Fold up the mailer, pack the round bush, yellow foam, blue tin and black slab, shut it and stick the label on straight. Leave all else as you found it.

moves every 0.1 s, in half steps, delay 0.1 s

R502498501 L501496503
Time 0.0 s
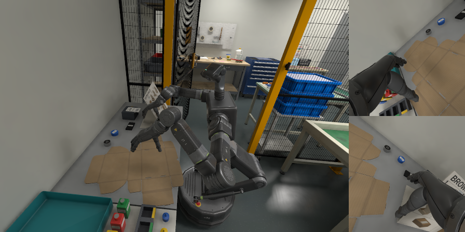C529 R466642496500600500401500514096t515488623i521606624m504606625r487607622l472604602e506616567 L473623393500600500599500486096t515512623i521394624m504394625r487393622l472396602e548622354

B498503500
B494510502
L504498500 B487521503
B480532505
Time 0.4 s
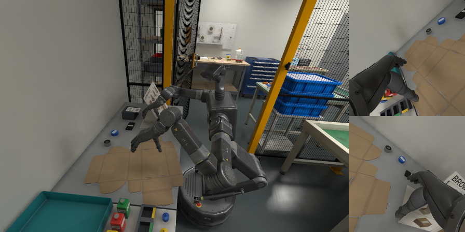C529 R467643492501600499401501514096t515488623i521606624m504606625r487607622l472604602e508615562 L475623389500600500599499486096t515512623i521394624m504394625r487393622l472396602e550622350

B474541507
B470547508
R502498501 B467553509
B465556509
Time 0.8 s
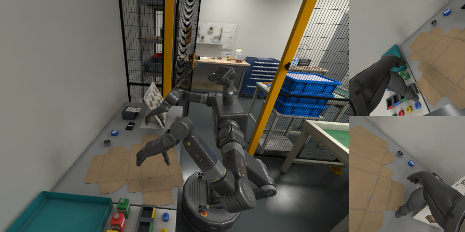C529 R475642471500600500401500512096t515488623i521606624m504606625r487607622l472604602e513615546 L485623369500600500599500488096t515512623i521394624m504394625r487393622l472396602e559622335

B464557509
B465555509
B467552509
B470548508
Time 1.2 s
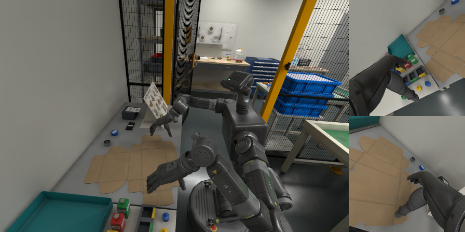C529 R487642442500600500400500509096t515488623i521606624m504606625r487607622l472604602e523615519 L499623340500600500600500491096t515512623i521394624m504394625r487393622l472396602e574622309

B475540506
B480532505
B487522504
B494511502
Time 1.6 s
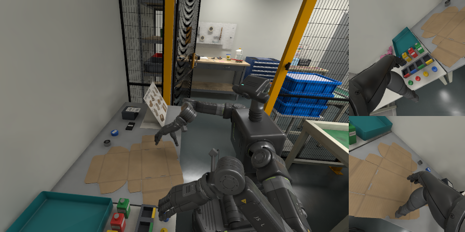C529 R496642423500600500400500508096t515488623i521606624m504606625r487607622l472604602e531616500 L510623321500600500600500492096t515512623i521394624m504394625r487393622l472396602e586622290

hold
hold
hold
hold
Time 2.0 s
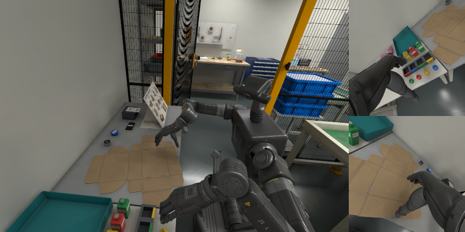C529 R496642423501600500400501508096t515488623i521606624m504606625r487607622l472604602e532616497 L510623321500600500600500492096t515512623i521394624m504394625r487393622l472396602e588622287

hold
L503498499
hold
hold
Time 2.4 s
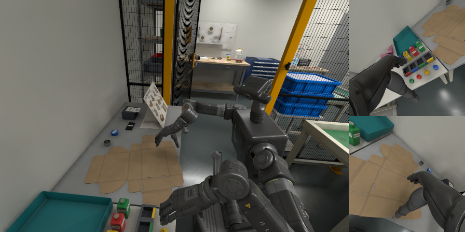C529 R496642422500600500400500507096t515488623i521606624m504606625r487607622l472604602e532615496 L510623320500600500600500492096t515512623i521394624m504394625r487393622l472396602e588622287

hold
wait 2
R504492502e502486501 L504492502
R504480502e507462503 L504480502e509478500
R504462502499500502500e513436504 L505462503499500502500e517454497
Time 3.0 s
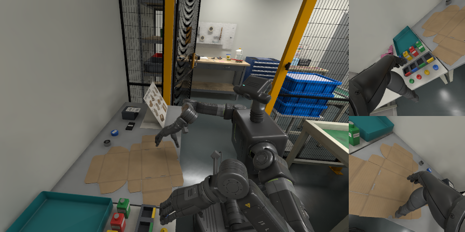C529 R496642422500600500400500507096t515488623i521606624m504606625r487607622l472604602e532613497 L510623320500600500600500492096t515512623i521394624m504394625r487393622l472396602e588621287

R504450502e518422504 L505450503e514444498
R505442503e520418501 L505442503e494460504
R504444502e521422499 L501442503e486468506
R502446501e519426498 L498444504e488466507
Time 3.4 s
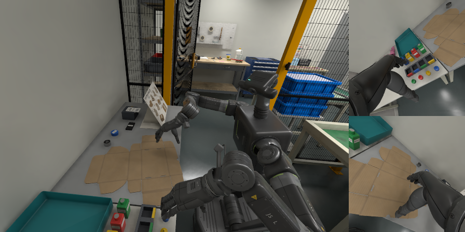C529 R497633422500600500400500508096t515488623i521606624m504606625r487607622l472604602e535601497 L511615320500600500600500493096t515512623i521394624m504394625r487393622l472396602e590613287

R499452502e517434497 L499450502500500500500e496462505
R501456503e515442496 L501454503e498464504
R501454503e515442496 L503454504e500462504
R503452504e515438496 L501450503e498458504
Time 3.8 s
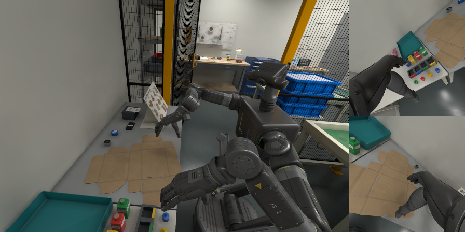C529 R496624422500600500400500507096t515488623i521606624m504606625r487607622l472604602e539588497 L511605320500600500600500492096t515512623i521394624m504394625r487393622l472396602e587606288

R504452502e513440495 L501452503e498458504
R501458503e511448496 L501456503e501462503
R501460503e509452495 L501460503e501462503
R501462503e509452495 L502460501e501464503
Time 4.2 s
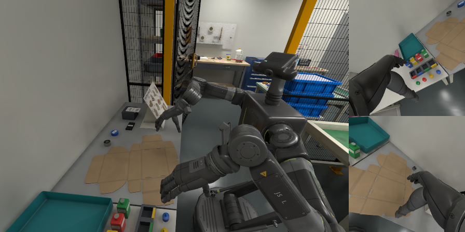C529 R496615422500600500400500508096t515488623i521606624m504606625r487607622l472604602e541577497 L511596320500600500600500492096t515512623i521394624m504394625r487393622l472396602e586598289

R502462501e509452495 L501460503e501464503
R502460501500500500500e509450495 L501458503e501462503
R502456501e507448495 L501456503500500500500e501460503
R501460503e508448497 L501460503e504456502
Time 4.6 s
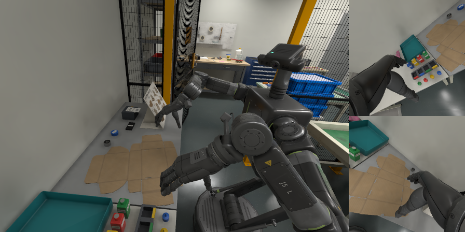C529 R496608422500600500400500507096t515488623i521606624m504606625r487607622l472604602e543567497 L511589320500600500600500492096t515512623i521394624m504394625r487393622l472396602e586591290

R501470503e506452496 L501468503e510458498
R501484503e504468497 L501482503e510474498
Re502482496
L501496503500500500500
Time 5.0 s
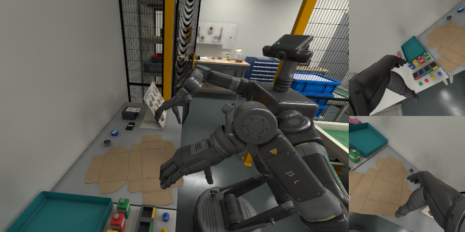C529 R496602422500600500400500507096t515488623i521606624m504606625r487607622l472604602e545558497 L510583320500600500600500492096t515512623i521394624m504394625r487393622l472396602e587584290

hold
R504494502500500500500
hold
R504496502 L504496502 E497502
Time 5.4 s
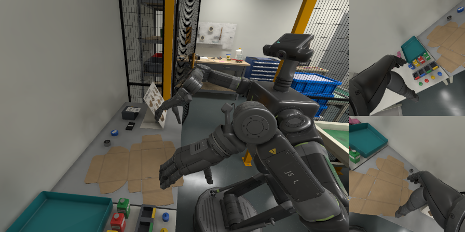C529 R496602422500600500400500508096t515488623i521606624m504606625r487607622l472604602e545558497 L510583320500600500600500492096t515512623i521394624m504394625r487393622l472396602e587584290

E479511
E448527
E415544
E393556
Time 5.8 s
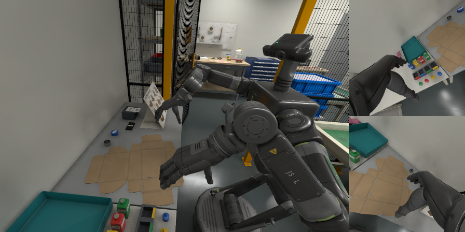C529 R496602422500600500400500508096t515488623i521606624m504606625r487607622l472604602e545558497 L510583320500600500600500492096t515512623i521394624m504394625r487393622l472396602e587584290

E390557
E409547
E443530
hold
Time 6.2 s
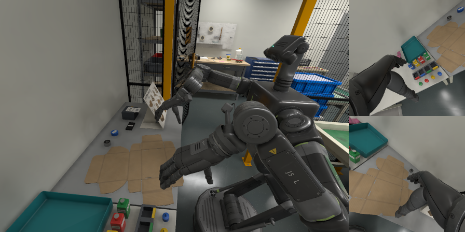C529 R496602422500600500400500507096t515488623i521606624m504606625r487607622l472604602e545558497 L510583320500600500600500492096t515512623i521394624m504394625r487393622l472396602e587584290

hold
hold
hold
hold
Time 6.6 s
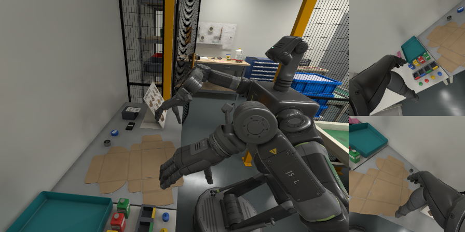C529 R496602422500600500400500507096t515488623i521606624m504606625r487607622l472604602e545558497 L510583320500600500600500492096t515512623i521394624m504394625r487393622l472396602e587584290

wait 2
R504500499498500498500
R507504491491500495500
R511510480482502490500
R518514469474504486500e498512502
R524516458465506479500e498514502
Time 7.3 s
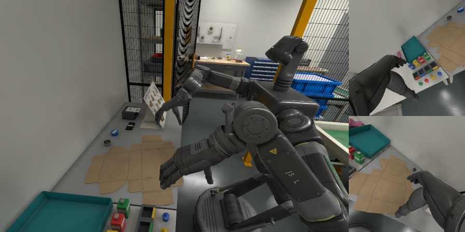C529 R497604419505600493400505508096t515488623i521606624m504606625r487607622l472604602e544559497 L510583320500600500600500492096t515512623i521394624m504394625r487393622l472396602e587584290

R528514445454508472500e499516504
R533512437444510466500e499530504
R536502428438514461500e497532505
R539490422431520453500e497534505
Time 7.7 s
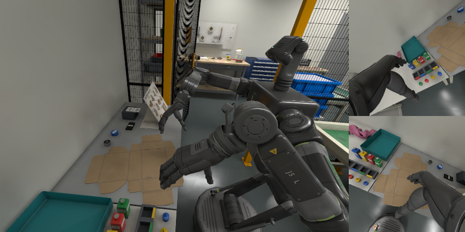C529 R503606406522590462404527508096t515488623i521606624m504606625r487607622l472604602e544563498 L510583320500600500600500492096t515512623i521394624m504394625r487393622l472396602e587584290

R537474418424526446500e499536508 Le502498500
R529456419416532437500e499542508
R514434427411538428500e501546510 Le508492497
R495422440407544418500e501550508
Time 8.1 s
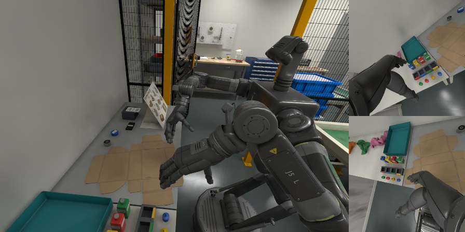C529 R510599389537547420422563501096t515488623i521606624m504606625r487607622l472604602e544570499 L510583320500600500600500492096t515512623i521394624m504394625r487393622l472396602e587584290

R470406460406550411500e506552513
R443404486405554405500e505556509
R417406514402558397500e508558511
R402422536401556389500e509560509
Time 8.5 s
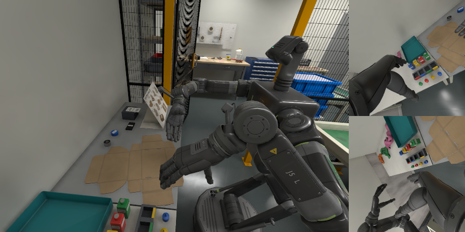C529 R501579381511472405466589470096t515488623i521606624m504606625r487607622l472604602e545579501 L510583320500600500600500492096t515512623i521394624m504394625r487393622l472396602e587584290

R404442550400550381500e513566504
R410470562397546373500e514570500
R405498581397544372500
R383522612401550375500
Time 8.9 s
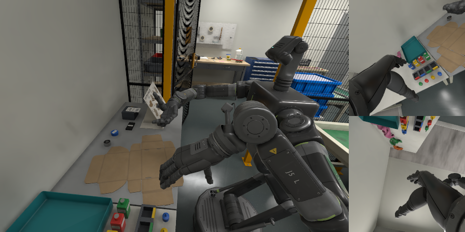C529 R480568392442438446512558420096t515488623i521606624m504606625r487607622l472604602e547591503 L510583320500600500600500492096t515512623i521394624m504394625r487393622l472396602e587584290

R360540650406560384500
R356562678412568392500
R379590685416568397500
R415610678421566402500
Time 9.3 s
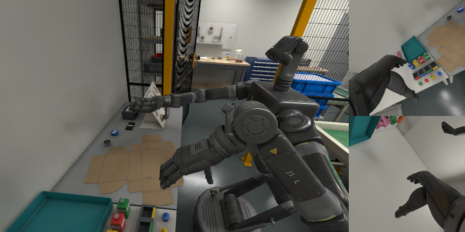C529 R449583428401497512488487402096t515488623i521606624m504606625r487607622l472604602e550600505 L510583320500600500600500492096t515512623i521394624m504394625r487393622l472396602e587584290

R449624663423566404500
R482626640429562411500
R507626616431558415500e507510507
R528618595438554420500e507506507
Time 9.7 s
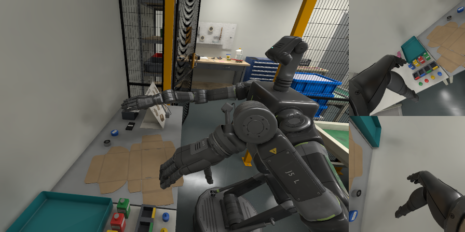C529 R444607454425557534441467426096t515488623i521606624m504606625r487607622l472604602e551602506 L510583320500600500600500492096t515512623i521394624m504394625r487393622l472396602e587584290

R543604575445550427500e505504507
R553590557452544432500e505508505
R555574543459538441500e505506505
R553556533464532449500e501502504
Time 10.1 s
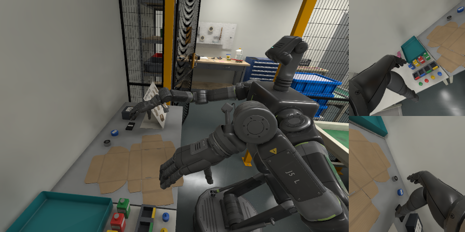C529 R454629467473594522410483460096t515488623i521606624m504606625r487607622l472604602e553604508 L510583320500600500600500492096t515512623i521394624m504394625r487393622l472396602e588584290

R546540528471528456500
R540530527478522463500
R530518524484518472500
R521510521489512479500
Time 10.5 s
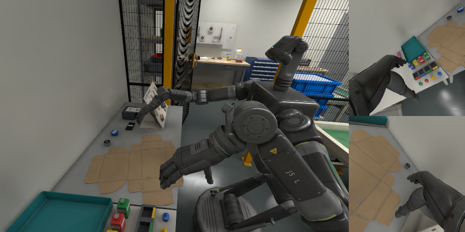C529 R463637472503600506402504478096t515488623i521606624m504606625r487607622l472604602e554604509 L510583320500600500600500492096t515512623i521394624m504394625r487393622l472396602e588584290

R512502512494508489500
hold
R502498502
hold
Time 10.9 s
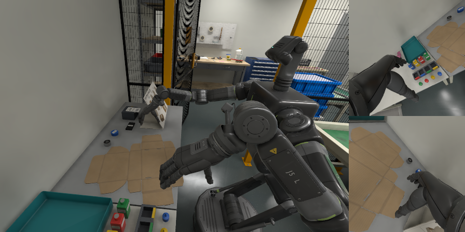C529 R465638473510599502402511483096t515488623i521606624m504606625r487607622l472604602e554604509 L510583320500600500600500492096t515512623i521394624m504394625r487393622l472396602e588584290

hold
hold
hold
R503496504
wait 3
L486528532500496498500
L473558563499492496500
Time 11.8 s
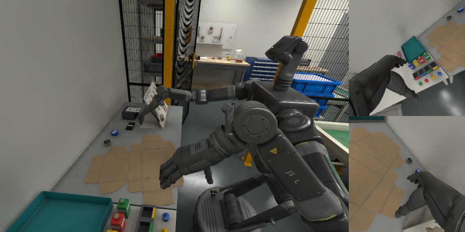C529 R465638474510599502402511483096t515488623i521606624m504606625r487607622l472604602e554604510 L510583320500600500600500493096t515512623i521394624m504394625r487393622l472396602e587585290

L462580584499490496500
L459578583499490496500
L461578582499490496500
L463578582499490496500
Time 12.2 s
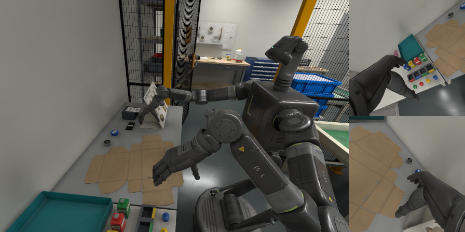C529 R465638474510599502402511483096t515488623i521606624m504606625r487607622l472604602e554604510 L503598335503600500600497499096t515512623i521394624m504394625r487393622l472396602e576594296

L463578582499488496500
R504498501 L463576582501488496500
L461576582502490498500
L461578580500490498500
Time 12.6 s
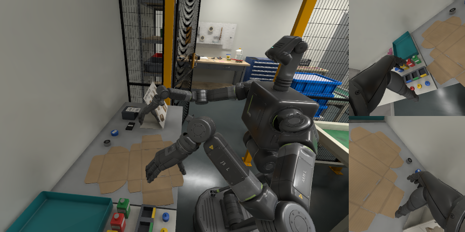C529 R465638474510599502402510483096t515488623i521606624m504606625r487607622l472604602e554604510 L496612348506600501600494506096t515512623i521394624m504394625r487393622l472396602e569600304

L463578580499490496500
L463576580499490496500
L463578580499490496500
L465574576500490498500
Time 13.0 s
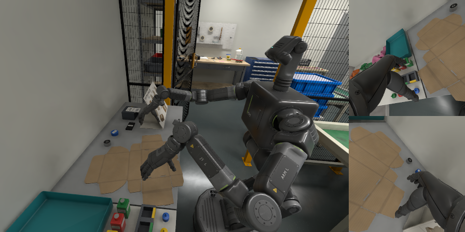C529 R466638474510599502402511483096t515488623i521606624m504606625r487607622l472604602e554604510 L487629366509600501599490513096t515512623i521394624m504394625r487393622l472396602e558611319

L479548550
L491518522
hold
L504496499
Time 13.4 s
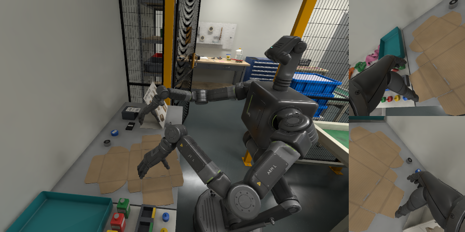C529 R465638474510599502402511483096t515488623i521606624m504606625r487607622l472604602e554604510 L483638374510599502598490517096t515512623i521394624m504394625r487393622l472396602e556614325

hold
Lm500501500
Li498500500m500515500r500508501l500501501
Li496500500m500547485r500538496l502520507
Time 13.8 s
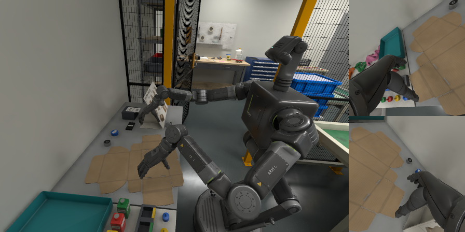C529 R466638474510599502402511483096t515488623i521606624m504606625r487607622l472604602e554604510 L483638374510599502598490517096t515512623i521394624m504394625r487393622l472396602e556614325

Li495500500m501555465r502563471l505552498
Lm502542453r502554450l507562471
Li498500500m502518464r502527451l505541452
Lr501505473l502514464
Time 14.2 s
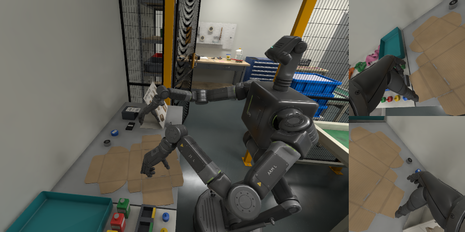C529 R466638474510599502402511483096t515488623i521606624m504606625r487607622l472604602e554604510 L483638374510599502598490517074t515512623i516395624m505452592r489455594l477448600e556614325

Ll500501485
Lr500499497l501500498
Rm500499500 Ll501500498
Ri498500500m500485500r500492501l500498501 Ll501500498
Ri496500500m500453485r500462496l502480507
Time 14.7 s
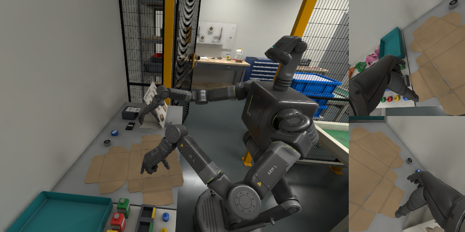C529 R466638474510599502402511483096t515488623i521606624m504606625r487607622l472604602e554604510 L483638374510599502598490517072t515512623i515394624m506457575r490460566l479462563e556614325

Ri495500500m501445465r502437471l505449498 Ll500500498
Rm502458453r502446450l507438471
Ri498500500m502482464r502474451l505458452
Rr501495473l502485463 Ll500499499
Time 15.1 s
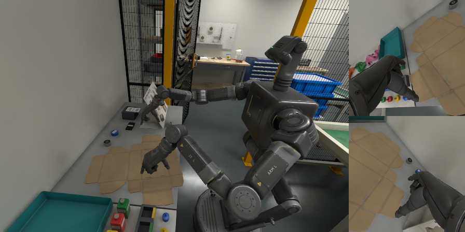C529 R466638474510599502402510483072t515488623i516604624m505546585r489541584l478543589e554604510 L483638374510599502598490517072t515512623i515394624m506457575r490460566l479462561e556614325

hold
Rr501500498
R496518501r500500498l501500498 L496518499500498498500
R486554498500500498500 L485554496
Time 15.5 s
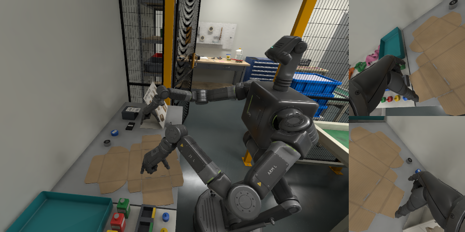C529 R466638474510599502402510483072t515488623i515606624m506543575r490540567l478538563e554604510 L483638374510599502598490517072t515512623i515394624m506457575r490459566l478461560e556614325

R479586497499500496500r500500499 L477586495499500496500
R475596496499500496500l500501499 L475598494501500496500
R477596497499500496500 L477598493
R482598499l500501499 L483598494500500498500e508524515
